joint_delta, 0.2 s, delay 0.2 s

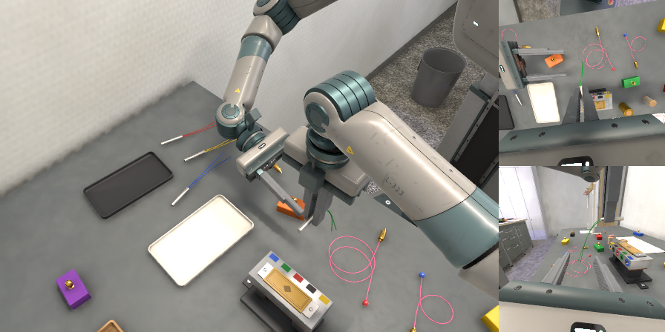R joints 43 37 -71 87 -39 56 -89, 503 -11 113, -25 95 -17, 96 21 -18, 59. L joints 75 25 -78 107 79 -99 100, 556 65 201, -1 0 -100, -35 94 0, 8. Torso joints 797. Base. Camera 830 351 797, -29 -57 -77, -89 45 0

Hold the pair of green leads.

R474473474569457337569491 L500500500500500500500492 B500500500
